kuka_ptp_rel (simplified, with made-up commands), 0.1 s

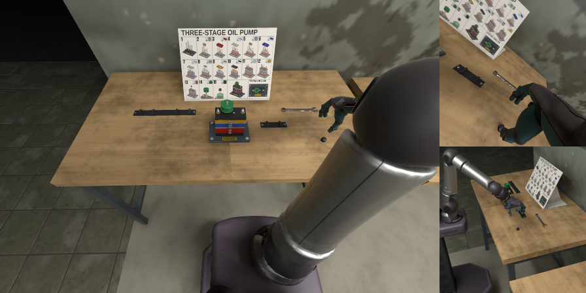R joints 22 14 -22 105 48 43 -75, 474 -234 108, 3 0 -100, 100 4 3, 60, tips 15 9 124, 24 84 125, 6 84 126, -10 40 66, -21 39 59. Torso joints 568. Camera 14 154 593, 57 1 -82, 2 -100 0

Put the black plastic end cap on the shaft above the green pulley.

PTP_REL {A1 0.38, A2 1.75, A3 -0.87, A4 -0.22, A5 2.25, A6 0.25, A7 -2.77}
GRIP(60.0)
